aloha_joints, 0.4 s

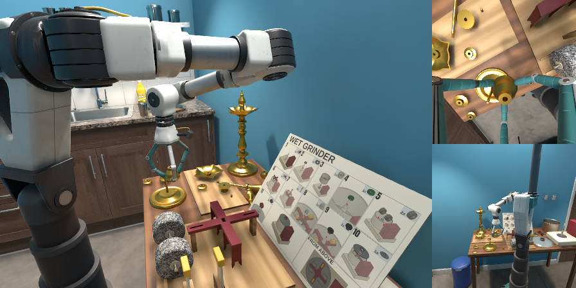R joints 89 49 -110 126 -104 74 99, 332 -141 109, 0 0 -100, -94 35 0, 48, tips 0 -29 178, 27 16 179, -26 16 179. Torso joints 402. Base. Camera -297 -559 509, 87 34 -35, 34 -94 -5
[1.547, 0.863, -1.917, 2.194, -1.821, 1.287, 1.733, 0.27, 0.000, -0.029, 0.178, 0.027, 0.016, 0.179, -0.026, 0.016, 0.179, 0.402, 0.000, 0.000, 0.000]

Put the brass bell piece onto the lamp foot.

[1.543, 0.696, -1.883, 2.058, -1.767, 1.290, 1.757, 0.19, 0.000, -0.013, 0.172, 0.000, 0.004, 0.166, -0.002, 0.003, 0.168, 0.402, 0.000, 0.000, 0.000]
